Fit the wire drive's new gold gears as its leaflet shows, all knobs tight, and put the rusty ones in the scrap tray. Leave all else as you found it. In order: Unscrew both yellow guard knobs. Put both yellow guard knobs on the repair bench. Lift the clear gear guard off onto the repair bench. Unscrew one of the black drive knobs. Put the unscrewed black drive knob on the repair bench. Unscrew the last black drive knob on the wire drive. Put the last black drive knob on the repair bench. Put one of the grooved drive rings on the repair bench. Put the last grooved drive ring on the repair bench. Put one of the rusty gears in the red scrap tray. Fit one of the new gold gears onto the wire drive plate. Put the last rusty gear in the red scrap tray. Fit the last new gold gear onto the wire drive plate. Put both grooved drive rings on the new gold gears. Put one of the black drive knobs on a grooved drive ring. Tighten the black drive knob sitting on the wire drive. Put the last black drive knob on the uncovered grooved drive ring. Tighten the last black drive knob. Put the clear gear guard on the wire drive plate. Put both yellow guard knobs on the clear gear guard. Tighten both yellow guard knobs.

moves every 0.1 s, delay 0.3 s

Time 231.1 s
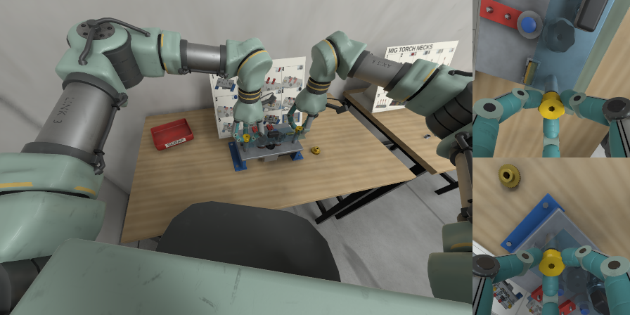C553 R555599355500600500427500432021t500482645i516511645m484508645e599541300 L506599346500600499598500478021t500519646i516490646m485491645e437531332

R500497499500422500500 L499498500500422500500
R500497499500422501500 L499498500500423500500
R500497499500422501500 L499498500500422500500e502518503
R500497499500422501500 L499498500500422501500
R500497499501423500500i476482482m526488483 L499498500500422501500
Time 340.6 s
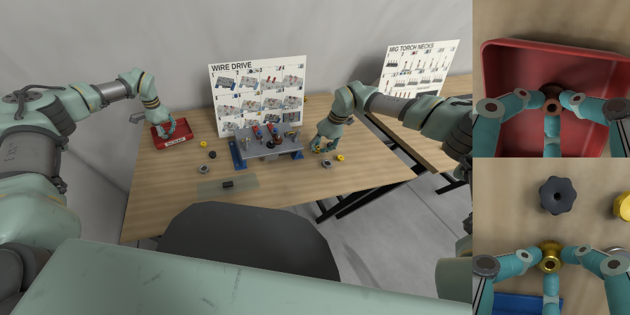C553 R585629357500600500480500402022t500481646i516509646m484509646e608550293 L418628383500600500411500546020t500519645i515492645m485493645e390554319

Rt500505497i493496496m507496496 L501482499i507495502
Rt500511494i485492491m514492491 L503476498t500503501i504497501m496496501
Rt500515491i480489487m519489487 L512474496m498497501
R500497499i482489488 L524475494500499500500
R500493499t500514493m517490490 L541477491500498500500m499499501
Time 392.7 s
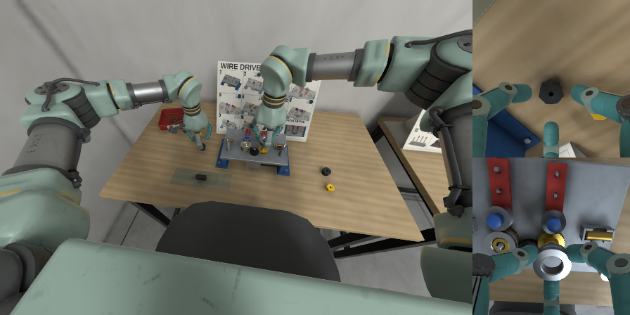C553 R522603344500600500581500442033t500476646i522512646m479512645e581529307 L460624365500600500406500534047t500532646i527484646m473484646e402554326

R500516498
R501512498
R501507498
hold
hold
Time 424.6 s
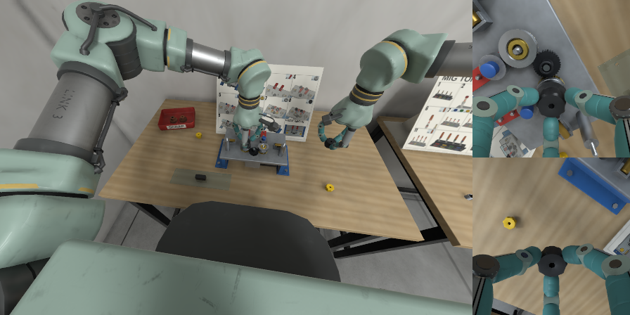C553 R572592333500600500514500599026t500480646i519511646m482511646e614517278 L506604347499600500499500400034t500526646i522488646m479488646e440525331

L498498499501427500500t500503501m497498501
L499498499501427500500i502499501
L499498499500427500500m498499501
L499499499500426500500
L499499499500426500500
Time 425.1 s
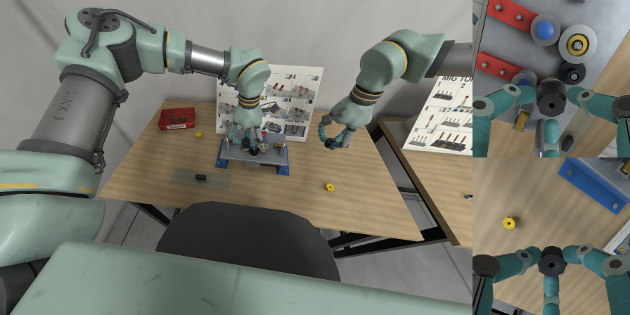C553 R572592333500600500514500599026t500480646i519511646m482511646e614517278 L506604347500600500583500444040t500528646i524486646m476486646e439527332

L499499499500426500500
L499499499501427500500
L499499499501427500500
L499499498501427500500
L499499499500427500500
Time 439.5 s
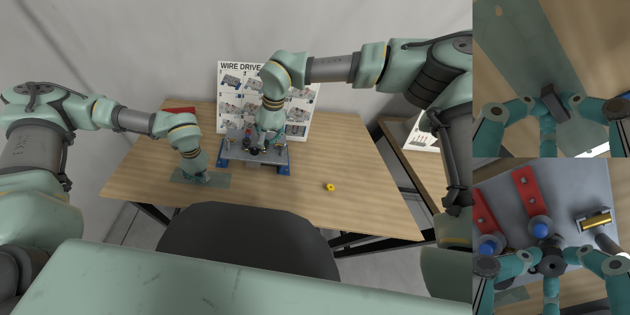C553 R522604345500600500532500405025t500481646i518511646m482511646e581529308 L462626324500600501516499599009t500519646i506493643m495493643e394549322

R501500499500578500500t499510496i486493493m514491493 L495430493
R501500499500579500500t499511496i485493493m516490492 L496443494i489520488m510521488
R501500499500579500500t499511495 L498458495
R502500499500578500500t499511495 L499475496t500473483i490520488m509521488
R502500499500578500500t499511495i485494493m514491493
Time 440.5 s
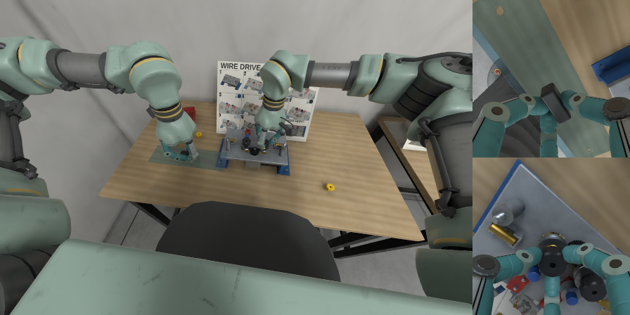C553 R523604345500600500402500520025t500480646i519511646m482511646e583537309 L460592322500600500517500599009t500519646i506493643m494493643e390530317

Ri484494493m514490493
hold
hold
Rt500505498i492497497m507495497
R501500499500496500500t500499500i500499500m501500500
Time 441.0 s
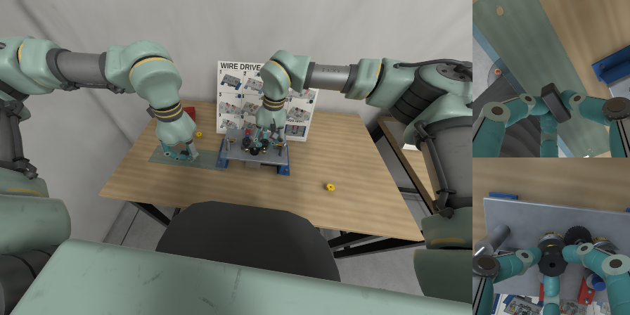C553 R523604345500600500417500555026t500480646i519511646m482511646e583539309 L460592322500600500517500599009t500519646i507494643m494494643e390530317

R500500499500477500500t500498500i501501500m499501500 Lt500471482i494521490
R500499499500455500500t500497500i502502500m498501500
R500499499500437500500t500497500i503502500m497502500
R500497498500428501500t500495500i505502500m495503500
R501497498500425500500i504502500m496502500
R500496498500424501500i501501500m497501500
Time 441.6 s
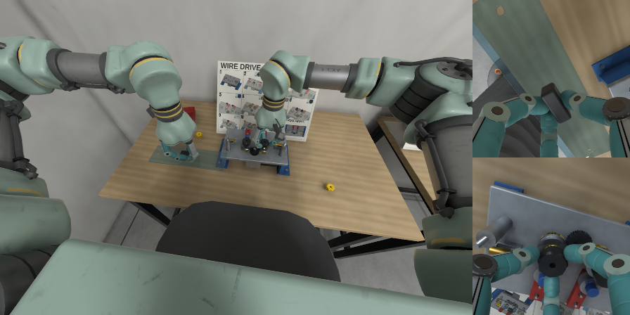C553 R523604345500600500403500523032t500477647i522513647m480512646e582537308 L460592321500600500517500599009t500519646i507494643m494494643e390530317

R501497499500424500500
R500498499500424500500 Lt500470481m505521490
R501498499500424500500
R500498498500424500500
R501498498500424501500
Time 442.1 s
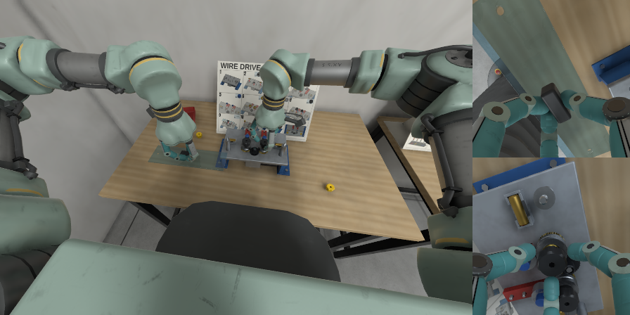C553 R523604345500600500437500422039t500472647i524514647m476514646e581532308 L460592321500600500517500599009t500519646i507494643m494494643e390530317

R501498498500424501500
R501499499500424501500
R501499499500424500500
R500499499501423500500
R500499499501423500500
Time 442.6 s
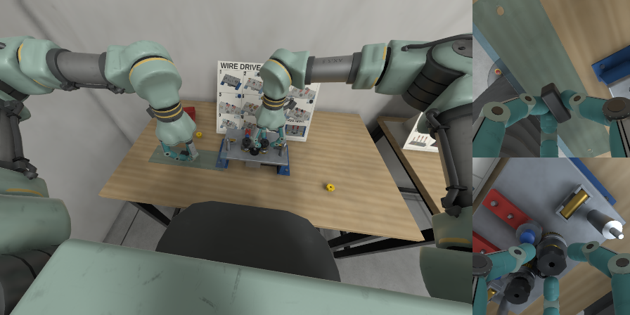C553 R523604345500600500534500406039t500472647i524514647m476514646e581529308 L460592321500600500517500599009t500519646i507494643m494494643e390530317

R501499498500424500500
R501499499500424500500
R501499499500424500500
R501498499500424501500
R501498499500424501500
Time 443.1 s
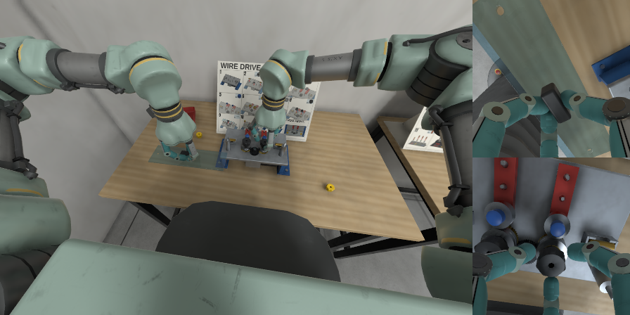C553 R523604345500600500596500471039t500472647i524514647m476514646e580526307 L460592321500600500517500599009t500519646i507494643m494494643e390530317

R501498498500424500500
R501499499500424500500
R500499499500424500500
R500499499500424500500
R501499499500428500500
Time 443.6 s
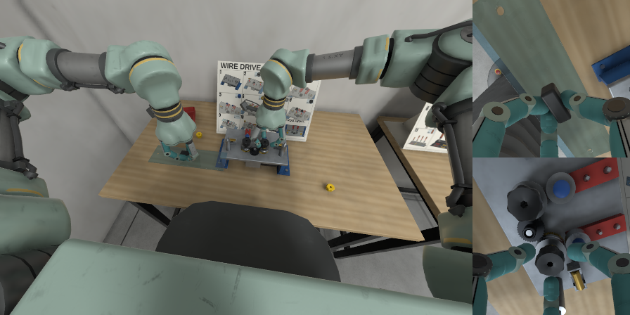C553 R523604345500600500567500574039t500472647i524514647m476514646e579524307 L460592321500600500517500599009t500519646i507494643m494494643e390530317

R501499498500446500500
hold
hold
hold
hold
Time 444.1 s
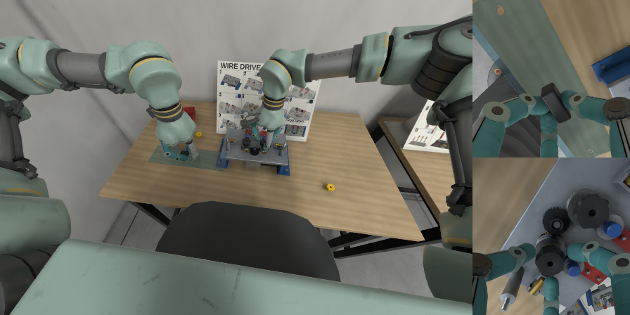C553 R523604345500600500499500600039t500472647i524514647m476514646e578523307 L460592321500600500517500599009t500519646i507494643m494494643e390530317

hold
Rt500505500i496497500m504498500
R501499499
Rt500505500i495497500m504498500
Rt500504500i495498500m504497500
Rt500504498i496498498m504498498
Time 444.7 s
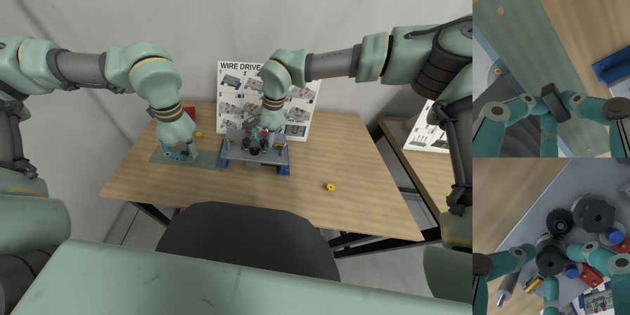C553 R523604345500600500496500600032t500476647i521512647m479512647e578523307 L460592321500600500517500599009t500519646i507494643m494494643e390530317

R501499499501504500500t500513494i484491492m515491492
R501499499501523500500t500521488i475485483m524486484
R501499499501546500500t500519490i478487486m521488487
R501498499500565500500t500515493i481489489m516490491
R501498499500574500500t500516492i480488488m518489490
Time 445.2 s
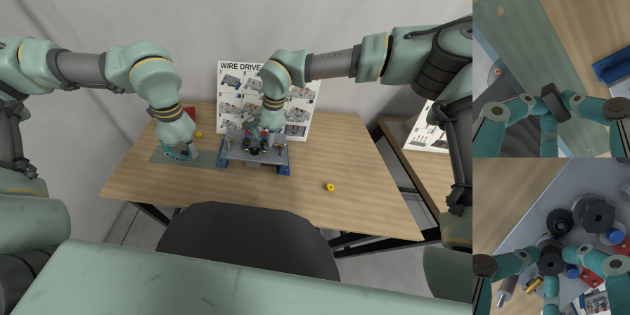C553 R523604345500600500501500600025t500479646i518510646m483510645e578523307 L460592321500600500517500599009t500519646i507494643m494494643e390530317

R501498499500576500500t500518491i478487486m520488488
R500498499501577500500t500521490i475485484m523486486
R500498499501577500500t500523488i473483481m526485483
R501498499501578500500t500524487i472482480m527484481
R501498500500578500500
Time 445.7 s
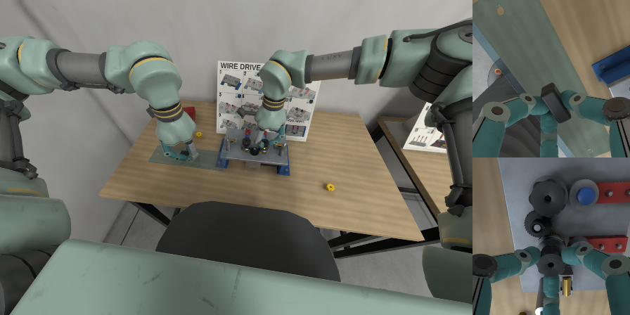C553 R523604345500600500586500550024t500479646i517511645m483510645e579525307 L460592321500600500517500599009t500519646i507494643m494494643e390530317

R501498500500578500500
R501498500500578500500
R501498500500578500500
R501498500500578500500
R501498500500578500500
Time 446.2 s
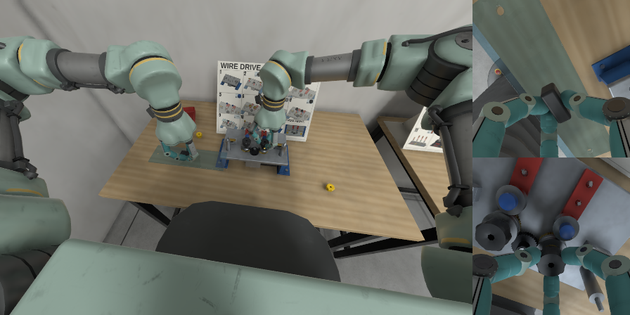C553 R523604345500600500591500460024t500479646i517510645m483510645e580527308 L460592321500600500517500599009t500519646i507494643m494494643e390530317

R501498500500578499500
R501498500500578499500
R501498500500578499500
R501498499501578500500
R502498499501578500500
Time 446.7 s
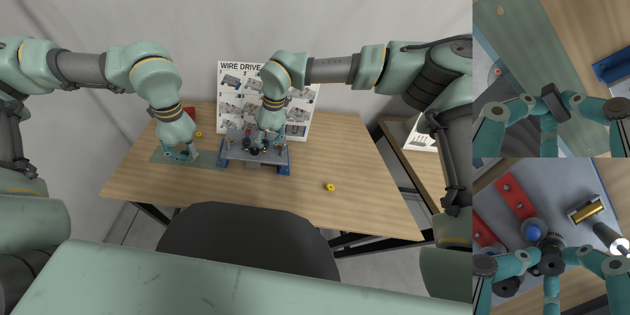C553 R523604345500600499510499401024t500480645i517511645m483510645e581530308 L460592321500600500517500599009t500519646i507494643m494494643e390530317

R502498499501577500500i472481479e502507501
R502498499500577500500
R501498499500578500500
R501498499500578500500
R501498499500578500500
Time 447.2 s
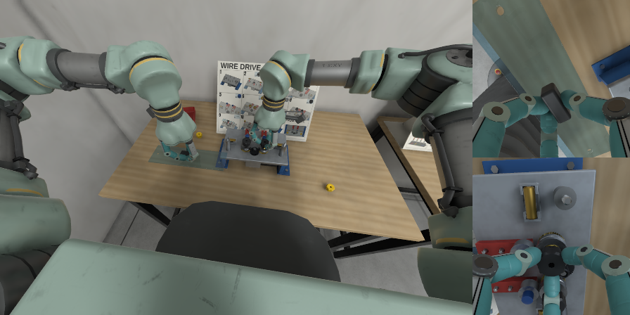C553 R523604345500600500419500441024t500480645i518511645m484510645e582533308 L460592321500600500517500599009t500519646i507494643m494494643e390530317

R501498499500578500500
R501498499500574500500
R501498499500555500500
hold
Rt500522489i474482482m523485485
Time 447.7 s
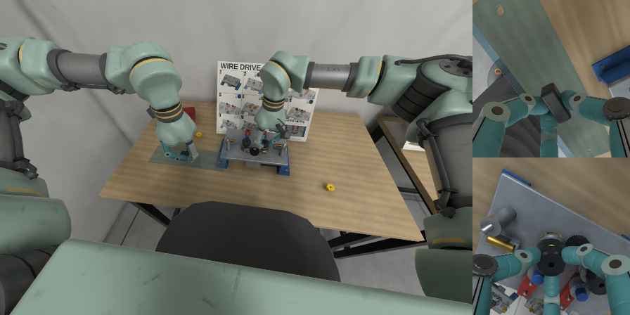C553 R523604345500600500413500549024t500479645i518510645m484510645e583538308 L460593321500600500517500599009t500519646i507494643m494494643e390530317

Rt500517492i480486487m517489490
hold
Rt500517492
Rt500509497i489492495m509494496
Rt500501500i499500500m501500500
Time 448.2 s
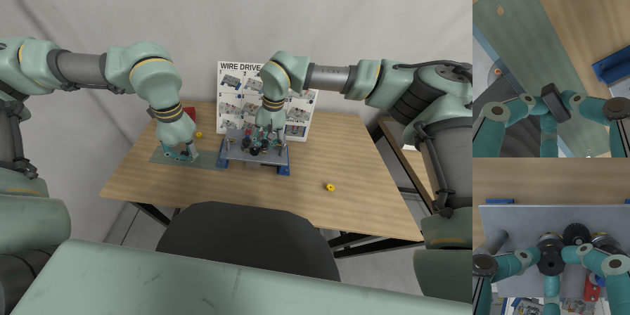C553 R523604345500600500423500564025t500479646i519510646m484510645e583539309 L460593321500600500517500599009t500519646i507494643m494494643e390530317

R501498498500487500500t500499500i501501500m499501500
R501498498500465500500t500498500i502501500m498501500
R501498498500444500500t500497499i503501499m497502499
R501498499500430500500t500496499i503501499m497502499
R500498498500425501500
R501498499500423501500t500498500i502501500m498501500
R501497499500423501500t500498501i502501501m497501501
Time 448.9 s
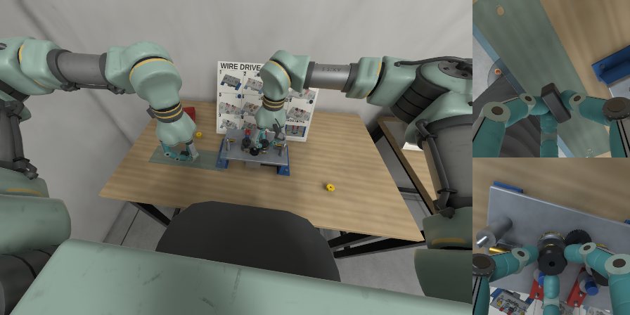C553 R523604345500600500401500512034t500474646i522512646m480513645e582537308 L460593321500600500517500599009t500519646i507494643m494494643e390530317

R501498499500422500500
R500498499500422500500i501501501m497501502
R500498498500422500500m498501501
R500498498500423500500
R501499499500423500500
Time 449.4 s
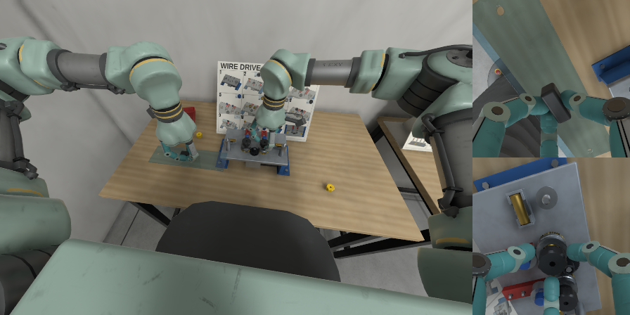C553 R523604345500600499432500427039t500472646i524514646m477514646e581532308 L460593321500600500517500599009t500519646i507494643m494494643e390530317

R501499499500422500500t500499500
R501499499500422501500
R501499499500422501500
R501498498500422501500
R501499498501422500500
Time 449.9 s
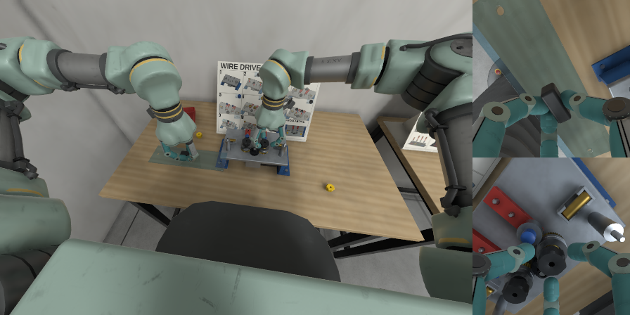C553 R523604345501600499529499404041t500471646i525514647m475514646e580529308 L460593321500600500517500599009t500519646i507494643m494494643e390530317

R501498498500423500500
R500499499500423500500
R501499499500423500500
R501499499500422501500
R501499499500422501500
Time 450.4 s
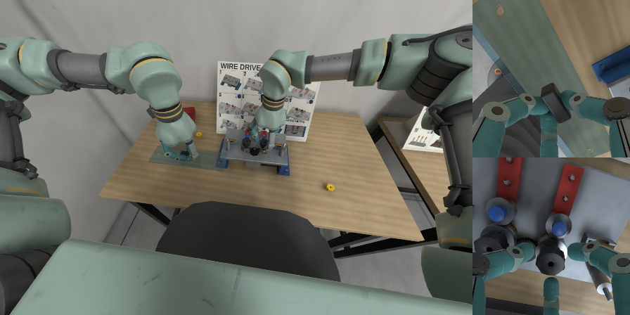C553 R523604345501600500597499477041t500471646i525514647m475514646e579526307 L460592321500600500517500599009t500519646i507494643m494494643e390530317

R501499499500422500500
R501498499500423500500
R500498499500423500500
R501498498500423500500
R501499498500435500500
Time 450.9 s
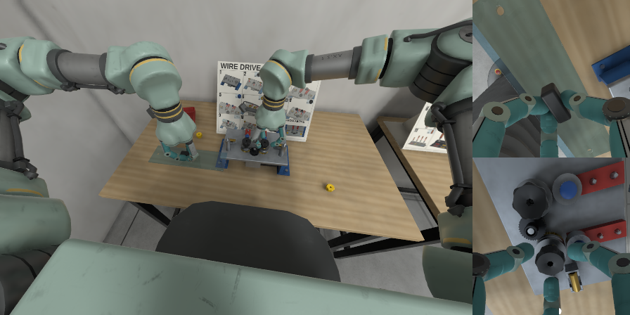C553 R523604345500600500568500573041t500471646i525514647m475514646e579524307 L460592321500600500517500599009t500519646i507494643m494494643e390530317

R501499498500457500500
R501499499
hold
R501499499500498500500
hold
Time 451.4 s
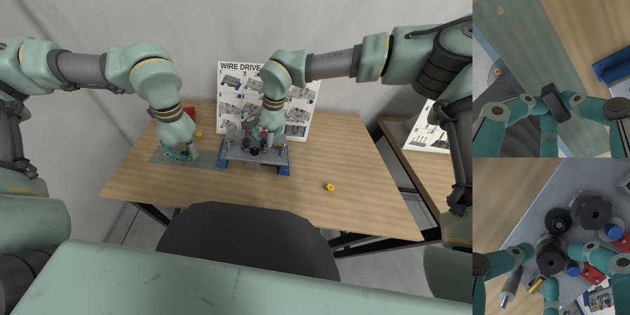C553 R523604345500600500498500600041t500471646i525514647m475514646e578523307 L460592321500600500517500599009t500519646i507494643m494494643e390530317

hold
R500500499t500504500i496498500m503498500
R500500498500500501500t500505500m504498500
Ri496498500m504498500
Rt500505500i496498500m504498500
R501499499t500505500i496498500m504498500
R501499499500504500500t500503499i496498499m503498499
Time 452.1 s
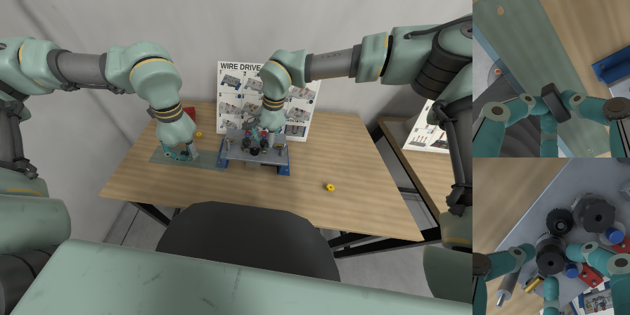C553 R523604345500600500496500600034t500475646i522512647m478513646e578523307 L460593321500600500517500599009t500519646i507494643m494494643e390530317

R501499499500523500500t500512495i484491492m515491492
R501499499500546500500t500520489i474485483m526485483
R501499499500565500500i475486484m524485485
R501499499500574500500t500514493i481490489m518488490
R501498499500577500500t500516492i479489488m520487488
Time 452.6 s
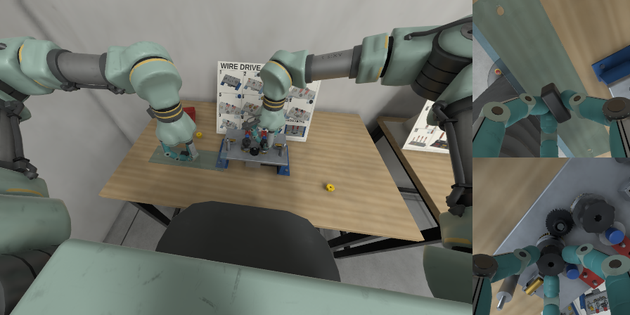C553 R523604345500600500506500600026t500479646i518510646m482511646e579524307 L460592321500600500517500599009t500519646i507494643m494494643e390530317

R501498499500578500500t500519490i475487484m523484485
R501498499500578500500t500522488i472485481m527482481
R500498499500578500500t500524487i471484479m528482480
R500498498501577499500i471484480
R500498498500577499500
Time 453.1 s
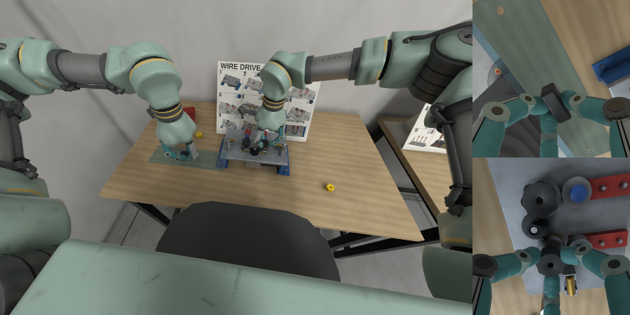C553 R523604345500600500587500550024t500479645i517509646m482511645e579526307 L460592321500600500517500599009t500519646i507494643m494494643e390530317

R500498498500577500500t500523487
R500498499500578500500
R500498499500578500500
R500498499500578500500
R500498499501578500500m528481480
